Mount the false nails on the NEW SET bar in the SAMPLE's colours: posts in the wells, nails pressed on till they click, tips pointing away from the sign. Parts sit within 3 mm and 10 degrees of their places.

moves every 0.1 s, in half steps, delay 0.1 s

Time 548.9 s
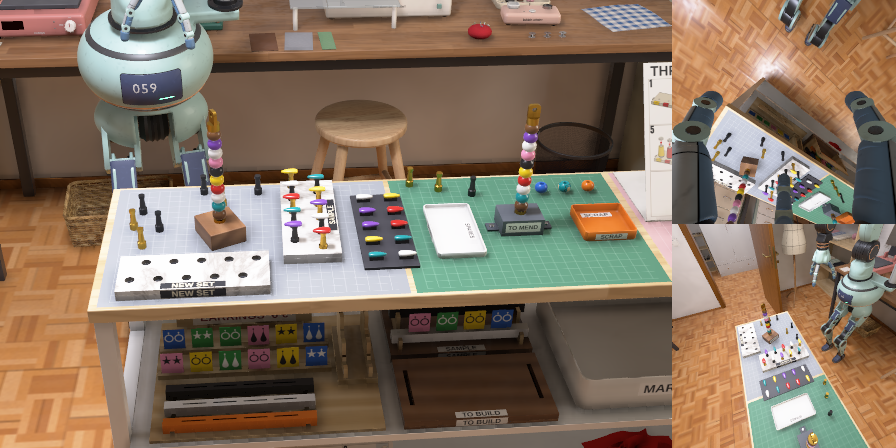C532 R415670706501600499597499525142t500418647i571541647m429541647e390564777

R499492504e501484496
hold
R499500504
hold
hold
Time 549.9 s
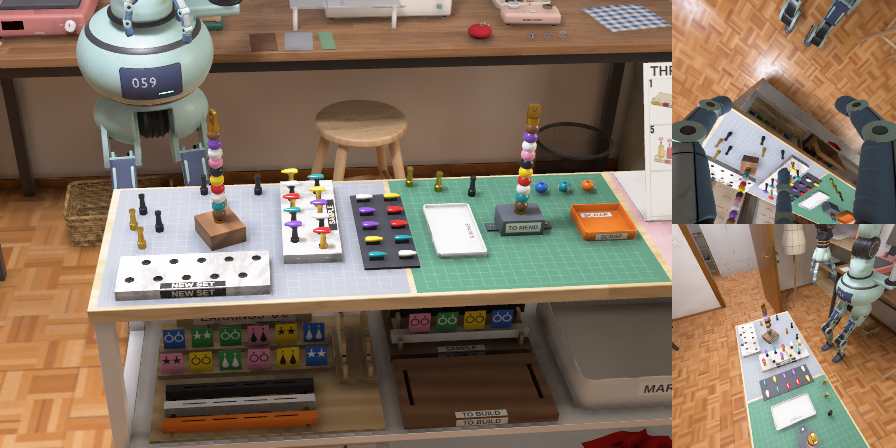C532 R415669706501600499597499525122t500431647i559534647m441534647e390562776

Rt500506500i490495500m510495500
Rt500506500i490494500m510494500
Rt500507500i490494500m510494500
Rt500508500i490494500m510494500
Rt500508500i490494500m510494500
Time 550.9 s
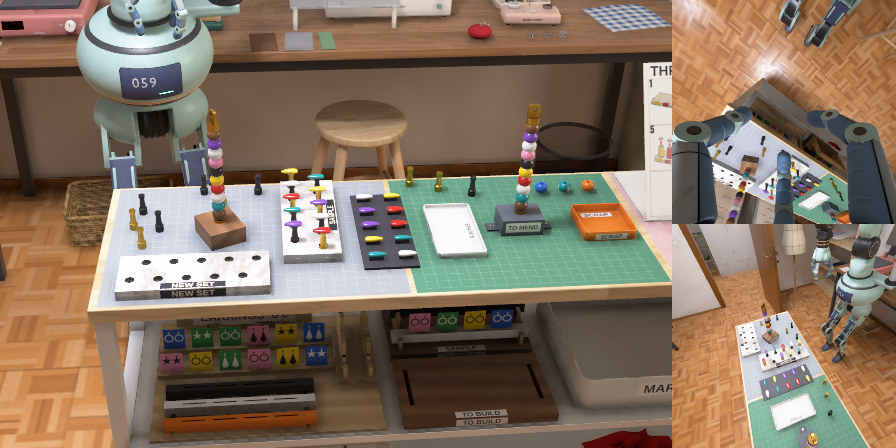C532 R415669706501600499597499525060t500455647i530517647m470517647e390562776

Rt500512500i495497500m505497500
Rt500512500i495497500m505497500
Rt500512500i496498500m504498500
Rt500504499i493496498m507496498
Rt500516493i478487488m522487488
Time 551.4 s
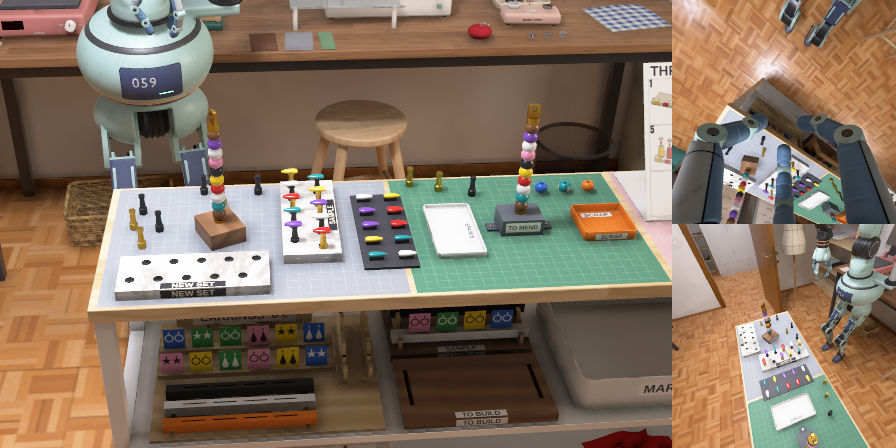C532 R415669706501600499597499525035t500472647i521512647m479512647e390562776

Rt500506498i493496497m507496497
Rt500516494i484491491m516491491
Rt500495503i508505505m492505505
Rt500494504i512507506m488507506
hold
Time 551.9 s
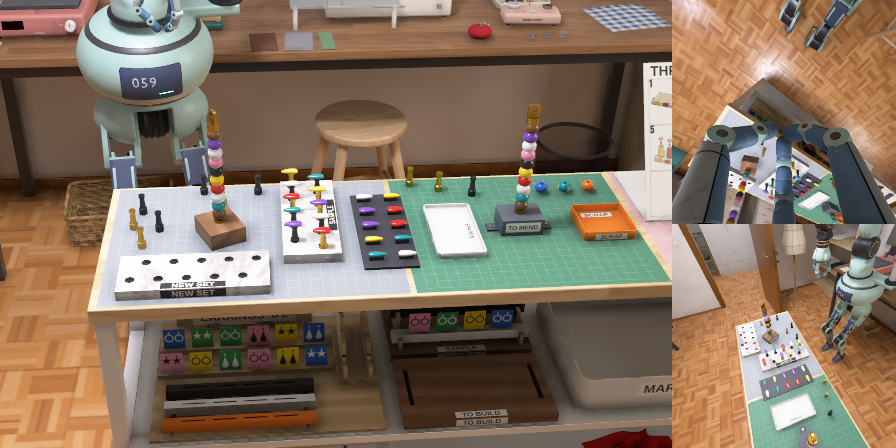C532 R415669706501600499597499525018t500479645i513508644m487508644e390562776

hold
B505503498
B514508495
B525514491
B535520488
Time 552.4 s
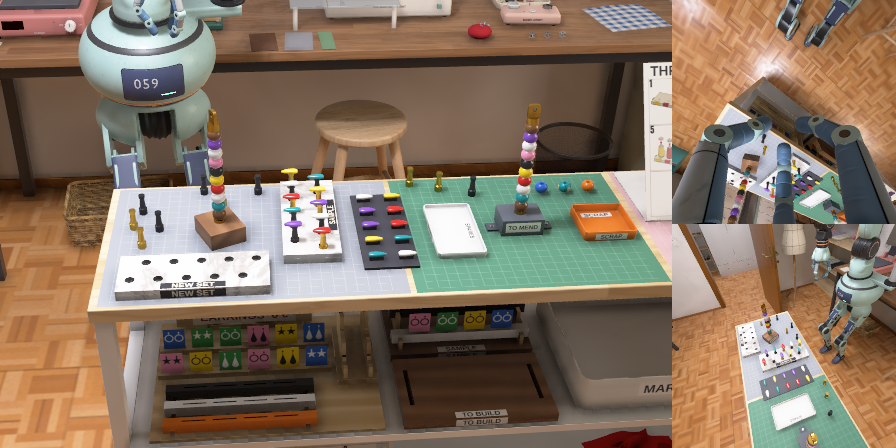C532 R418669701501600499597499524032t500476647i520512647m480512647e395562772

B542524485
B549527483
B553529481
B555531480
B556531480
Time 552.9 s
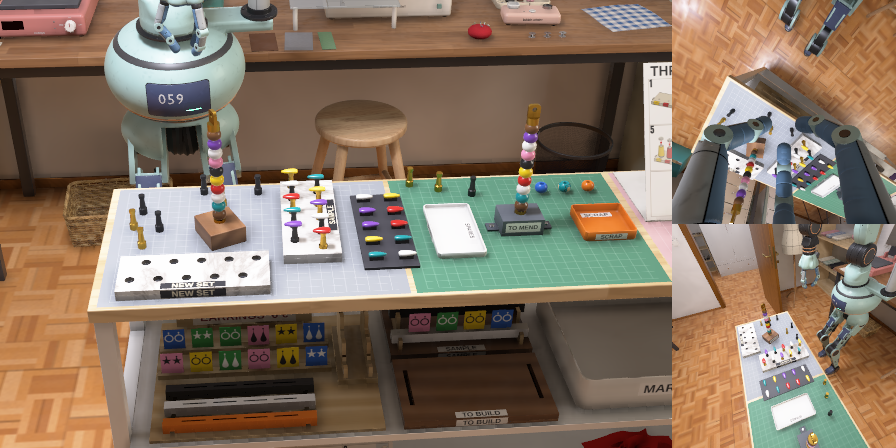C532 R434669676501600499599499517032t500476647i520512647m480512647e415562748

B555531481
B551529482
B546526484
B539522486
B531517489
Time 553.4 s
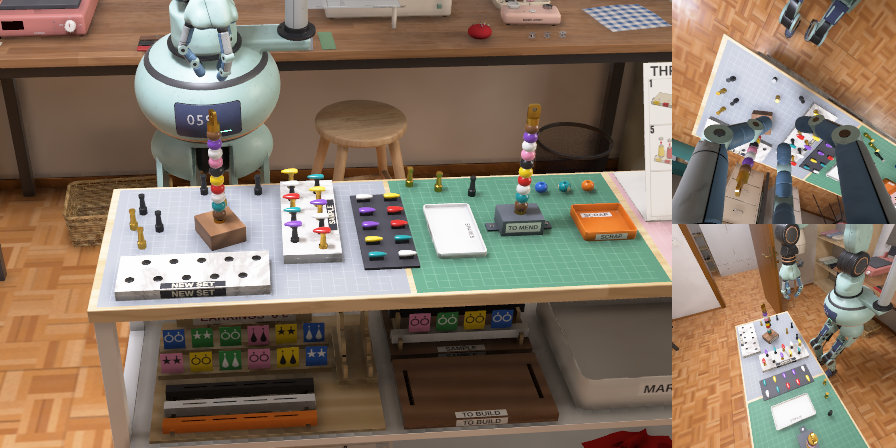C532 R448669650501600500599500510032t500476647i520512647m480512647e433562723

B522512492
B512507495
hold
hold
hold
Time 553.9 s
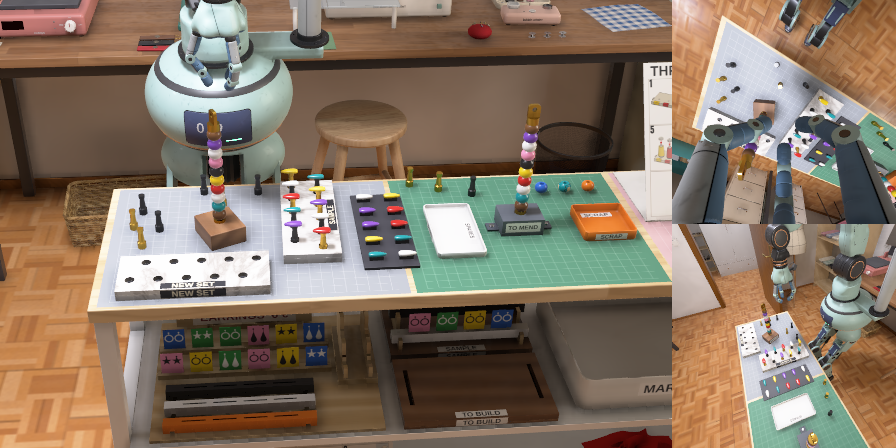C532 R450669644501600499600500509032t500476647i520512647m480512647e437562717

hold
hold
hold
hold
R494516504
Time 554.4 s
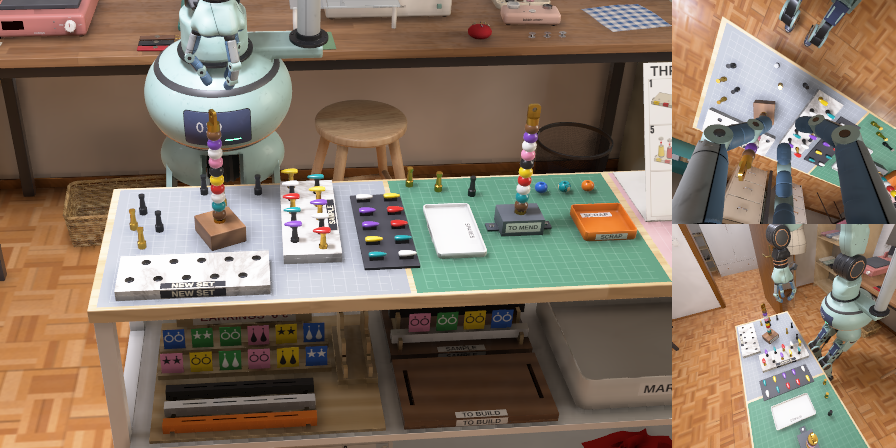C532 R450669644501600499600499509032t500476647i520512647m480512647e437562717

R490534508
R484554514
R476572520
R472584521500498500500
R472588523
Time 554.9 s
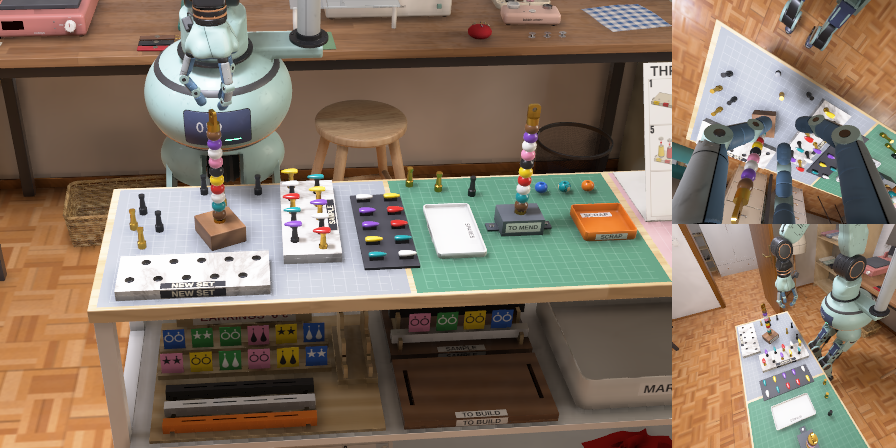C532 R445686648501600500600499509032t500476647i520512647m480512647e437563710

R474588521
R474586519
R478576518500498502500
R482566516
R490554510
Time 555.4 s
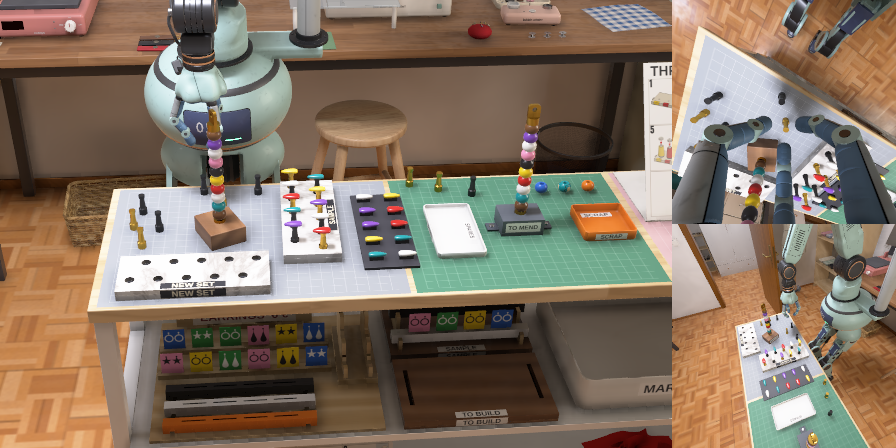C532 R438708653500600500599500510032t500476647i520512647m480512647e437569694

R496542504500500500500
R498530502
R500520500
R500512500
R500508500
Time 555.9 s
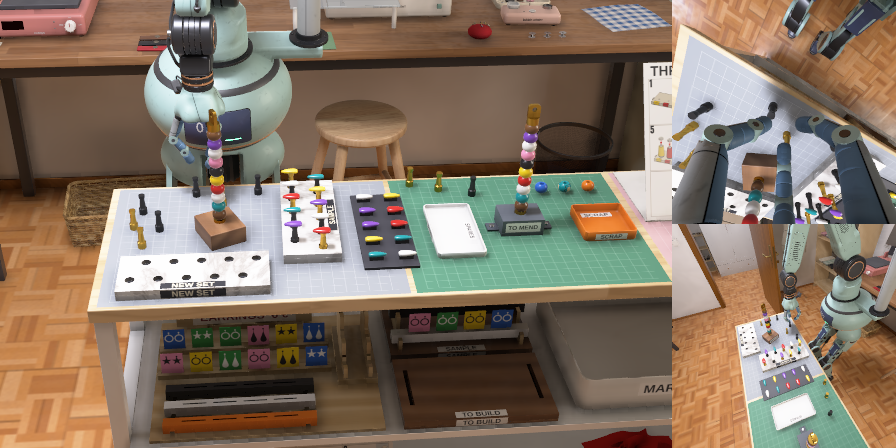C532 R437716653500600500599500510032t500476647i520512647m480512647e437573687

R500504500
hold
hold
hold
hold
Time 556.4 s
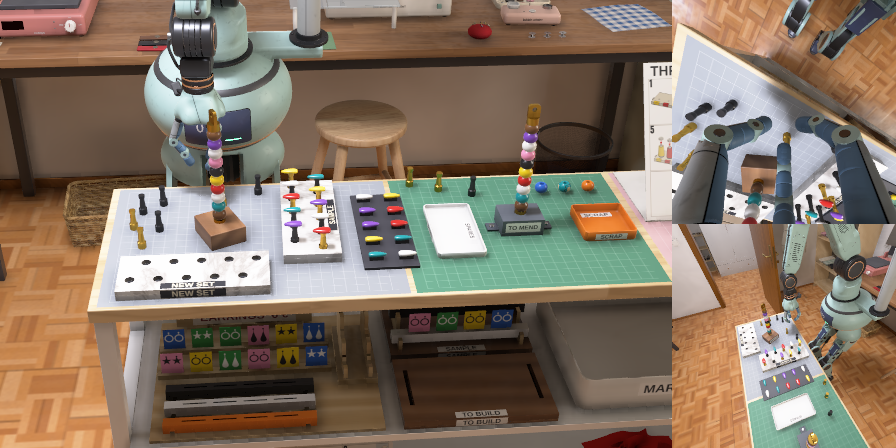C532 R437717653500600500599500510032t500476647i520512647m480512647e437574686

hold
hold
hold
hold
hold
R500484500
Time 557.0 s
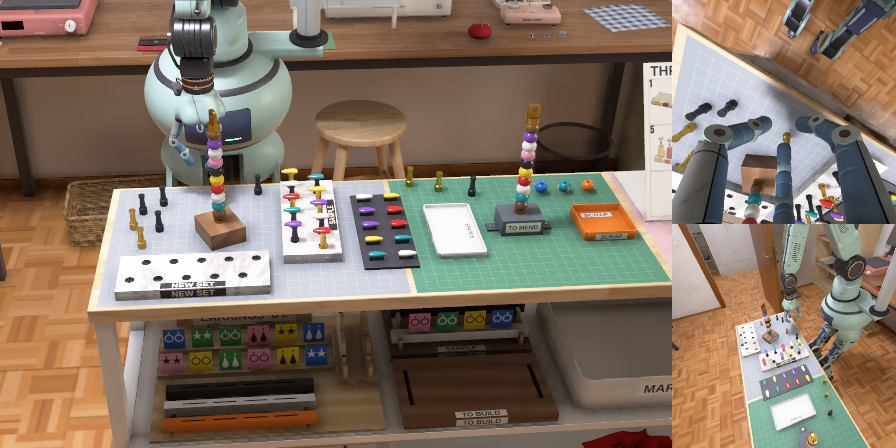C532 R437717653500600500599500510032t500476647i520512647m480512647e437574686

R500468500
R502466496500496500500
R504472490500492500500
R510482476500484500500
R515490464500476500500
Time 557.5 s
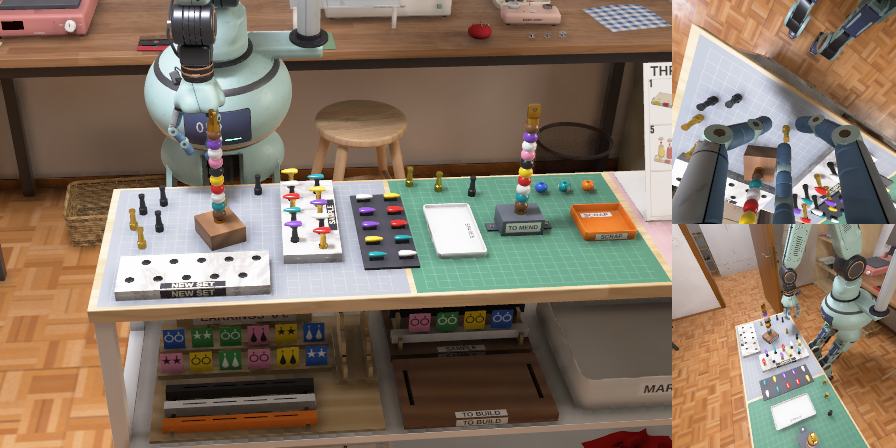C532 R438709652500600500599500515032t500476647i520512647m480512647e437570692

R517498460500474500500
R517502462500472500500
R515506466500476498500
R513512472500482498500
R508522482500488500500
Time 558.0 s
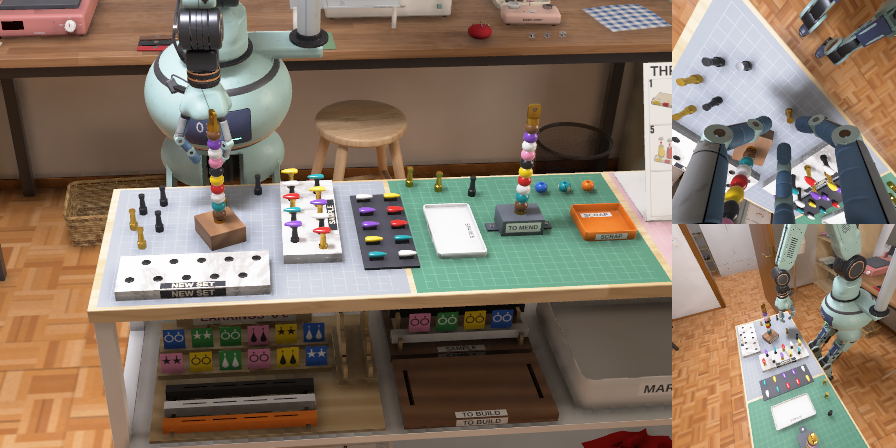C532 R442709642500600500593500538032t500476647i520512647m480512647e439574687

R502528492500492500500
R500526498
R500520500
R500514502
R500508500
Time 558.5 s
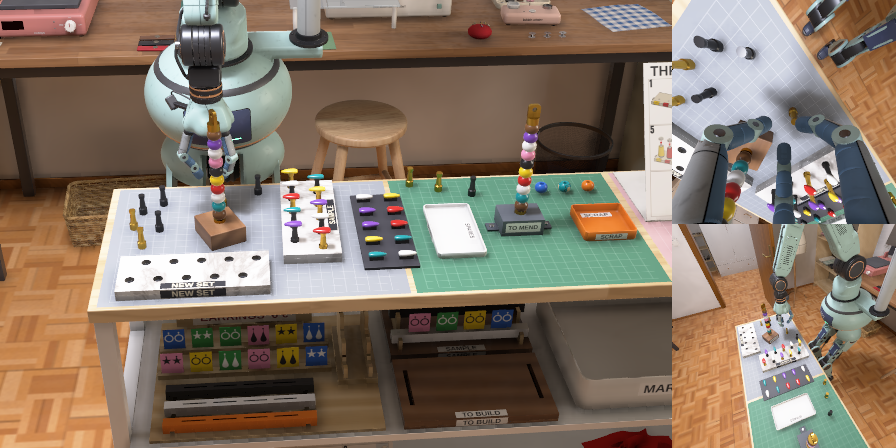C532 R443716640500600501591499542032t500476647i520512647m480512647e439577681

R500506500
hold
hold
hold
R500484500
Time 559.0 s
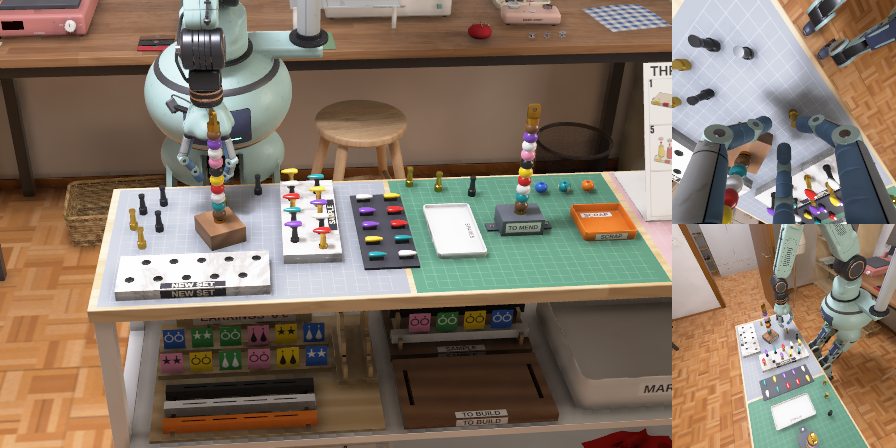C532 R443717640500600500591500542032t500476647i520512647m480512647e439578681

R502468500
R504466502
R508474504
R514494506500502500500
R518520508
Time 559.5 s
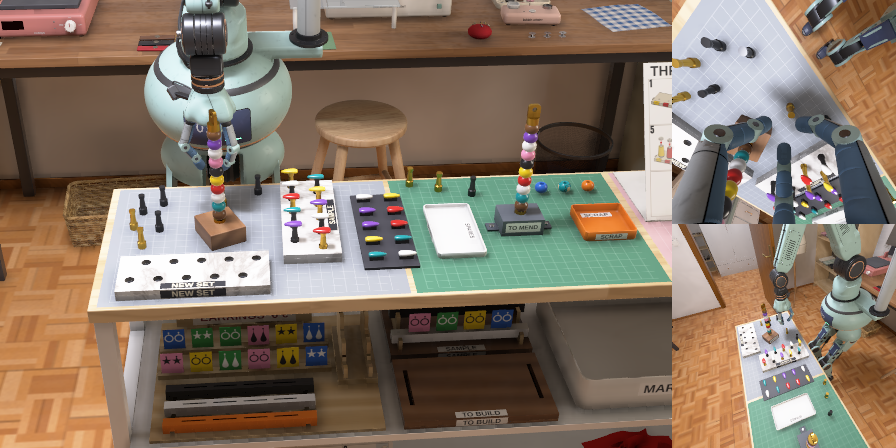C532 R445710641500600500591500542032t500476647i520512647m480512647e440574686

R516544506500502500500
R510558504500502502500
R504556502
R500546500498502500500
R500530500
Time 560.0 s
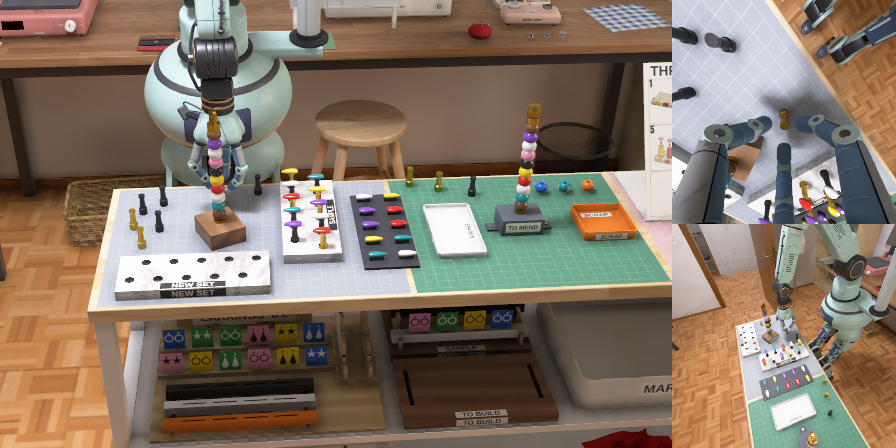C532 R447724642499600500592501540032t500476647i520512647m480512647e442581676

R500520502
R500514500
R500510500
hold
hold
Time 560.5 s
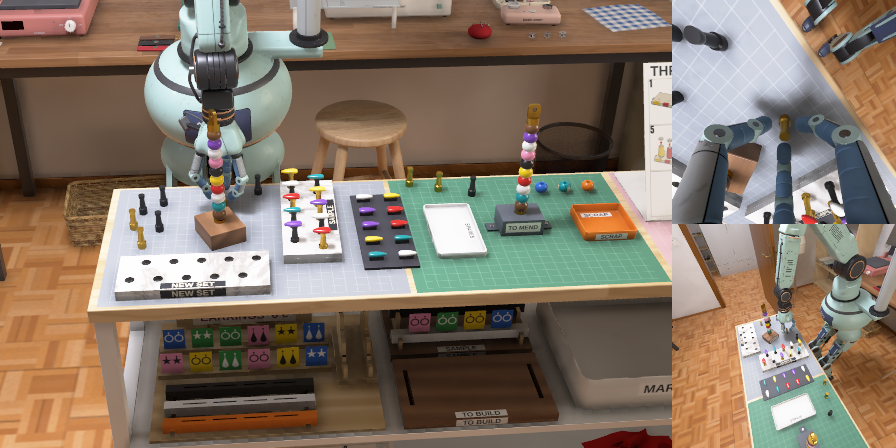C532 R447727642500600499592501540032t500476647i520512647m480512647e443584673

hold
R498502502t500506500i495497500m505497500
hold
Rt500506500i495497500m505497500
Rt500506500i495497500m505497500
Rt500506500i495497500m505497500
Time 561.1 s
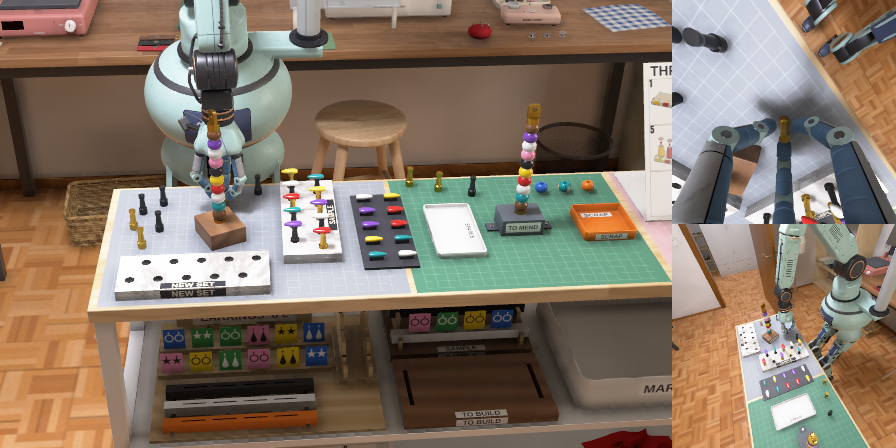C532 R447728643500600499592501540019t500483647i515509647m485509647e443584673

Rt500506500i495497500m505497500
Rt500506500i495497500m505497500
Rt500506500i495497500m505497500
Rt500502499i499499499m505497499
Rt500504498i494496497m505497497
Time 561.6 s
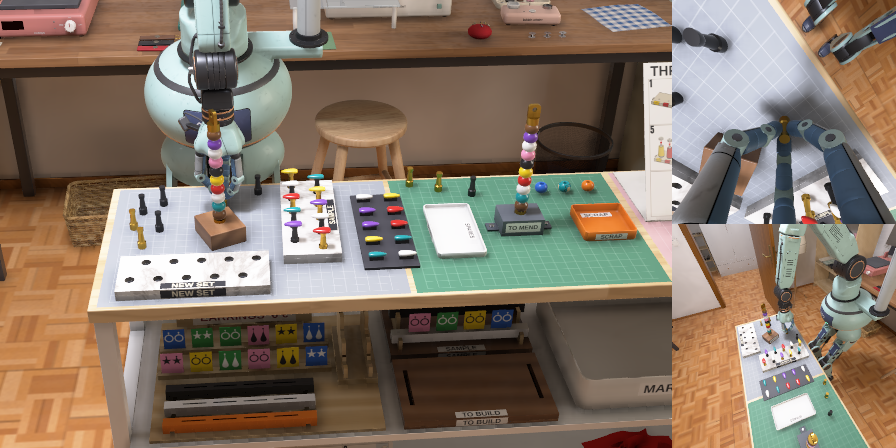C532 R447728643500600499592501540006t500489648i510506648m490506648e443584673

Rt500510494i487492491m512493492
Rt500513493i483491490m515491490
R500496500i484491490m514492491
R500480500
R498462500
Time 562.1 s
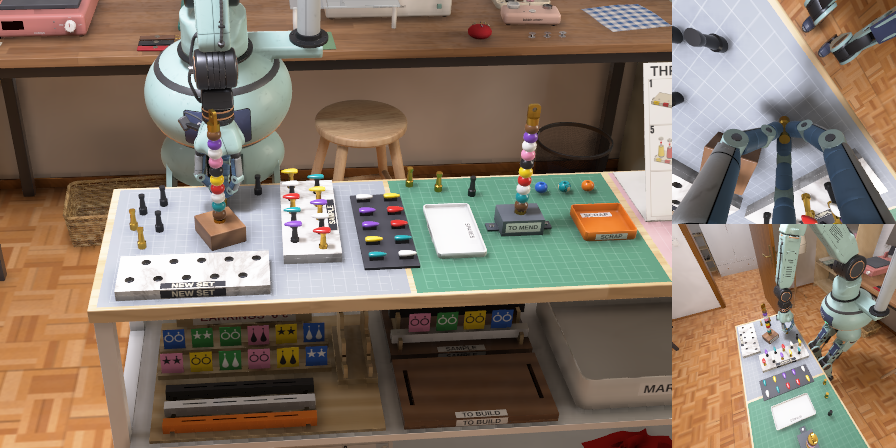C532 R447726642500600499592501540004t500490647i509505647m492505647e442583674

R490440500
R478424496502502500500
R462430491502504500500m515491490
R446448487t500514492i482489488m516490488
R430472485500502500500t500516491i480488486m518489487
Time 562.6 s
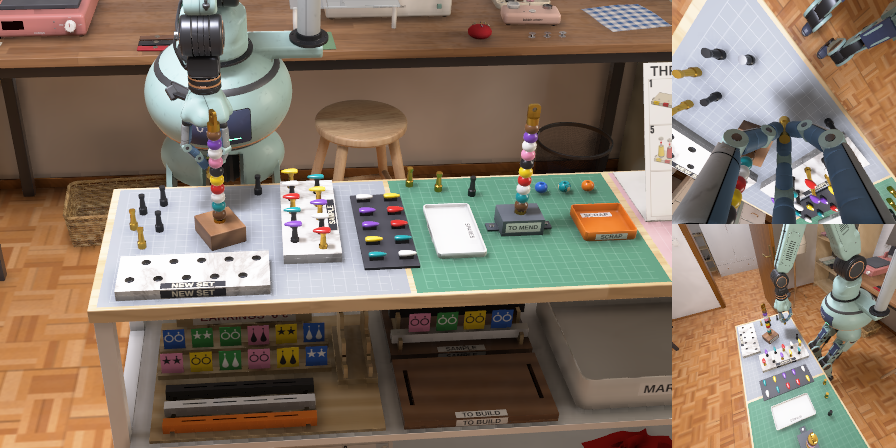C532 R439709641500600500592500539004t500490646i509505647m492505646e437573687

R418486478500504500500t500514492i482490488m516491489
R423496464t500512494i484491490m514492491
R433500449500504500500
R447502429i485491491m513492492
R460502411500504502500
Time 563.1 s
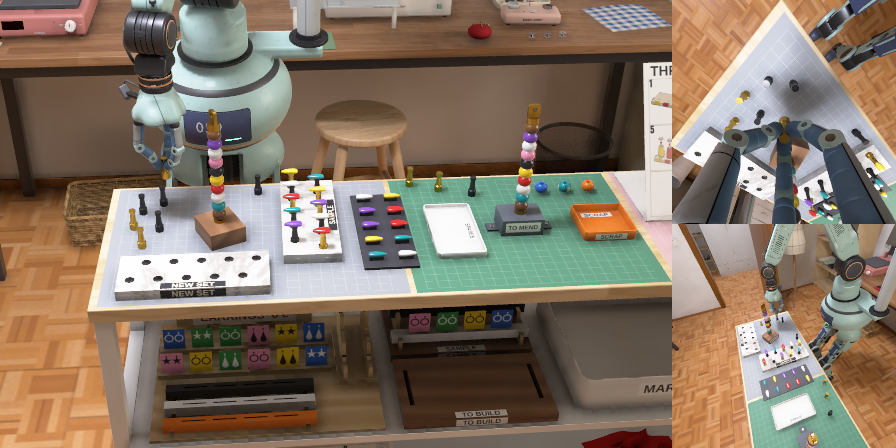C532 R420707629501600500593499536004t500490647i509505647m492505646e429577682

R474502399500504502500
R484500396500504500500i484490490m514491491
R490500396500504500500i485491491m513492492
R494500398498504500500t500513493i483490489m515491490
R496502398498504500500t500512494i485491491m513492492
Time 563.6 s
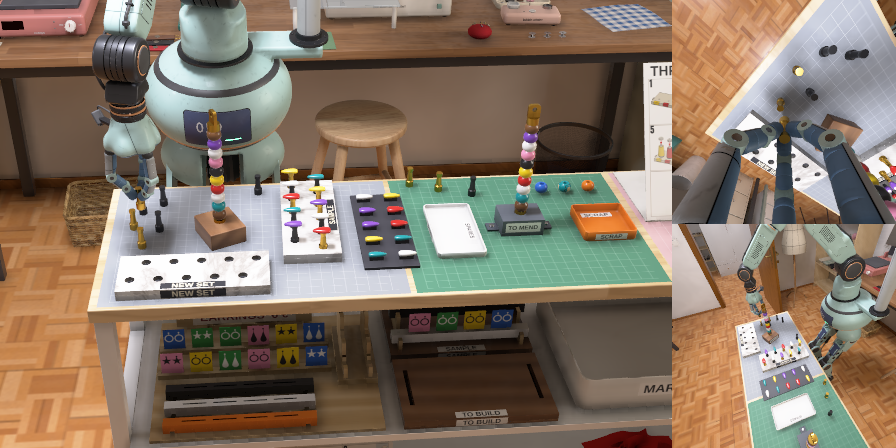C532 R415707600501600501595499532004t500491647i509505647m492505646e426590667

R496504398498504502500t500513493i483490489m515491490
R498508404498504502500t500515492i481489487m517490488
R498514414t500516491i479488486m519489487
R497524436498502500500
R499534456i479488485
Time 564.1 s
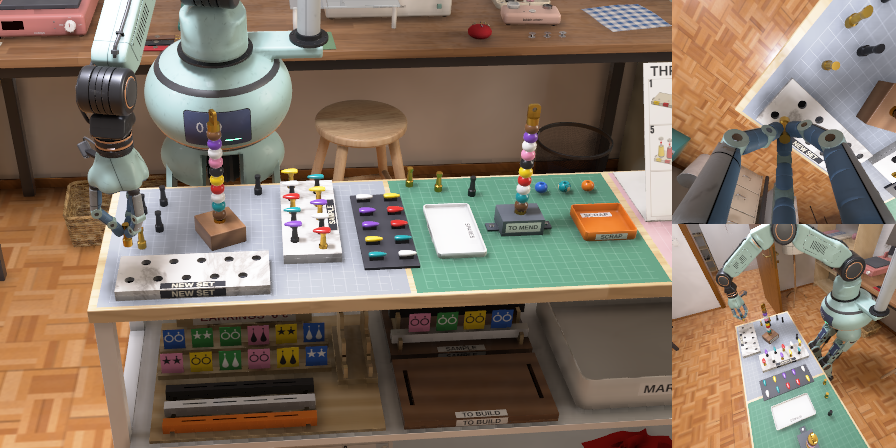C532 R414710577500600501596500529003t500491646i509505647m492505646e425609653

R500538478t500514492i482489488m515490489
R500540494t500511494i485491491m513492492
R500532500
R500524500
R500516500i485491490
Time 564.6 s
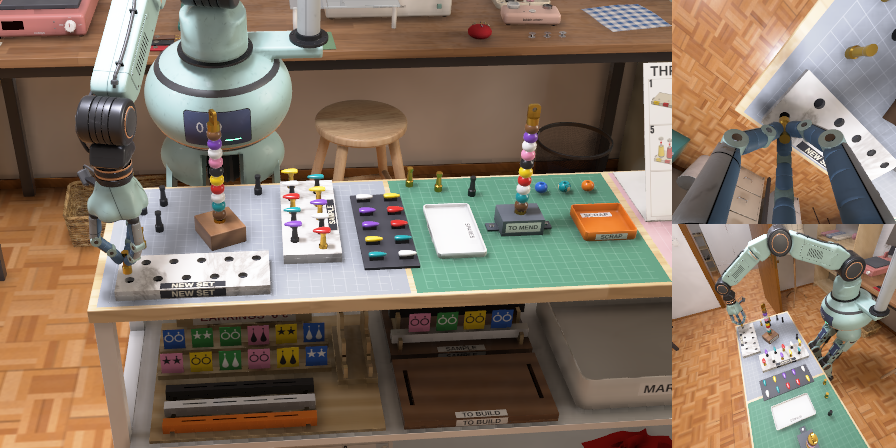C532 R414720574500600500596500529004t500491647i509505647m492505646e425617649

R500510500
hold
hold
R500500500
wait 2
R502502500
R502504500
R502504500
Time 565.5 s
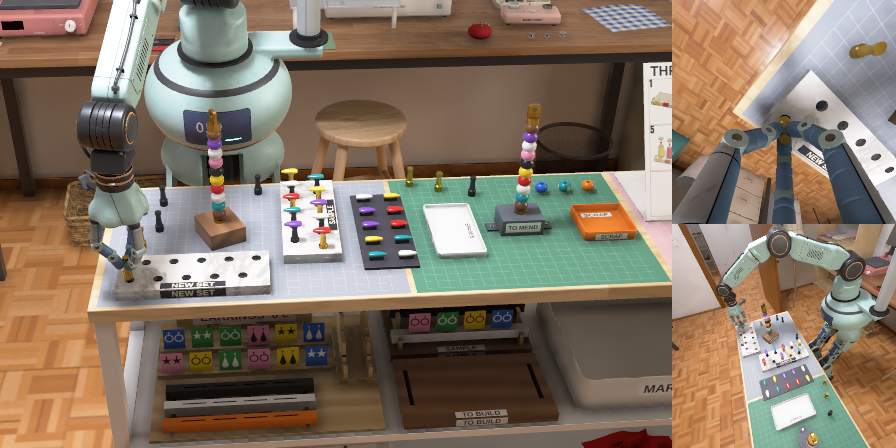C532 R415721573500600500596500529004t500491647i509505647m492505646e425618649

hold
R500506500
R500510500
R500512500
R500512500
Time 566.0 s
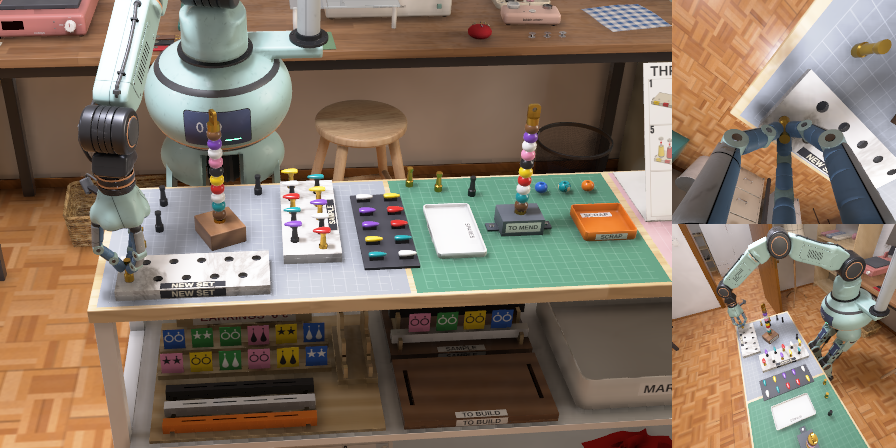C532 R415723573500600500596500529004t500491647i509505647m492505646e425619648

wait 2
Rt501512494i484490490m514491491
hold
Rt501511494i486491491m512492492
Rt500505498i494496497m505497497
Rt500499500i501500500m499500500
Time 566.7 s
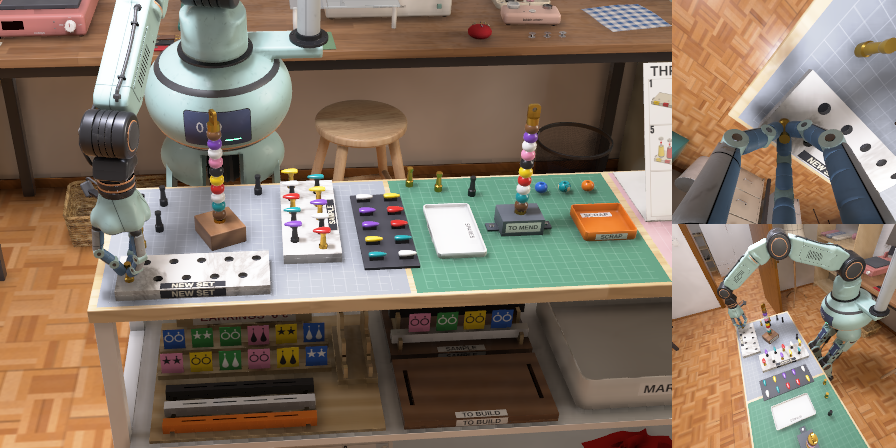C532 R415724573500600500596500529004t500490647i509505647m492505646e425619648

R500498500t500497500i502502500m498501500
Rt500495500i504502500m496502500
R500484500t500486499i511507499m488507499
R500466500t500488500i510506500m489506500
R500454508t500492500i507504500
